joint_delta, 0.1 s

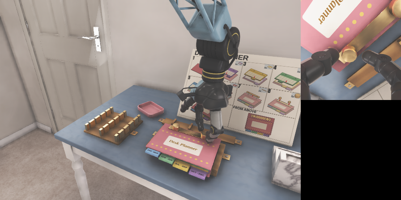R joints 38 62 22 76 -26 47 -59, 790 -335 78, 0 0 -100, 63 77 0, 36, tips 0 -31 176, 30 124 157, 0 28 178, -30 125 156. Torso joints 562. Base. Camera 293 -522 450, 68 57 -46, 63 -77 -2

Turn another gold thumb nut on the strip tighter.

R500500500501500499500499t500502500i500500500m500498500r500501500 B500500500
